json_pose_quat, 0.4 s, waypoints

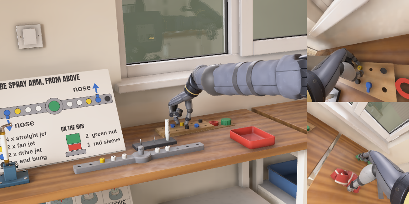R 559 -155 1052, 0 0 -100, 100 0 0, 96, tips 15 -12 123, 21 106 124, 4 106 125, -13 107 122, -28 104 102. L 748 397 830, 0 0 -100, -71 -71 0, 12, tips 16 -28 124, 15 -66 125, 6 -44 74, -10 -40 66, -21 -39 60. Base. Camera -806 761 1314, 96 -16 -24, -18 -98 -6
{"right": {"position": [0.559, -0.155, 1.052], "rotation": [0.000, -0.707, -0.707, 0.000], "gripper": 0.096, "thumb": [0.015, -0.012, 0.123], "index": [0.021, 0.106, 0.124], "middle": [0.004, 0.106, 0.125], "ring": [-0.013, 0.107, 0.122], "little": [-0.028, 0.104, 0.102]}, "left": {"position": [0.748, 0.397, 0.830], "rotation": [0.001, -0.923, 0.384, 0.000], "gripper": 0.012, "thumb": [0.016, -0.028, 0.124], "index": [0.015, -0.066, 0.125], "middle": [0.006, -0.044, 0.074], "ring": [-0.010, -0.040, 0.066], "little": [-0.021, -0.039, 0.060]}, "base": [0.000, 0.000, 0.000]}

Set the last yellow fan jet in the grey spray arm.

{"left": {"position": [0.749, 0.397, 0.830], "gripper": 0.005, "thumb": [0.015, -0.033, 0.124], "index": [0.015, -0.061, 0.125], "little": [-0.022, -0.039, 0.059]}}
